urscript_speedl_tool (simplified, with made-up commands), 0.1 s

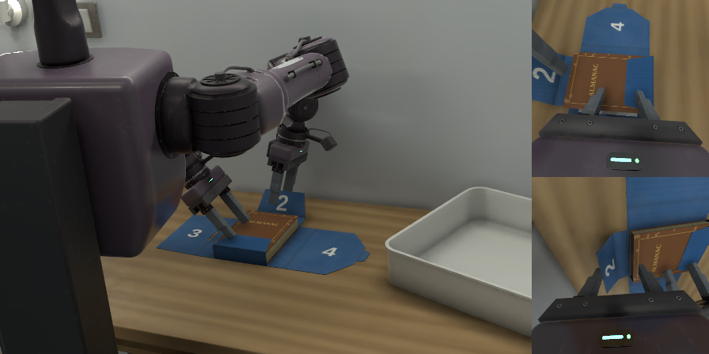R -34 743 1643, -27 96 -9, -40 -19 -90, 65. L -129 754 1531, 56 80 -21, -41 5 -91, 57. Base. Camera 802, -3 39 92, 100 9 0

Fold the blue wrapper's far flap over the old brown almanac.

right: speedl(in_tool([0.015, 0.082, -0.056, -0.06, 0.04, 0.03]), a=5)
right: rq_move(105)
left: speedl(in_tool([0.000, 0.000, 0.000, 0.00, 0.00, 0.00]), a=5)
left: rq_move(124)
set_base([0.000, 0.000, 0.00])
